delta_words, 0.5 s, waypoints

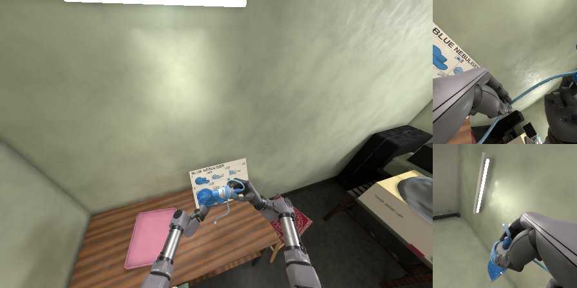R 68 538 339, -91 -30 -30, -14 -46 88, 28, tips 14 24 125, 22 66 125, 5 68 126, -12 43 56, -28 40 51. L 42 689 396, 99 -15 9, 10 5 -99, 1, tips 14 -37 126, 21 -53 126, 5 -52 127, -11 -40 65, -27 -38 59. Base. Head 6 40. Camera 1028, 0 64 77, 100 0 0

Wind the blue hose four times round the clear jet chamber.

R right 0 close 15t502521494i499491497m500489496r500500500l500500501 L right 0 close 1t502482494i499508497m500509496r500500494l500500495 B500500500 E499500
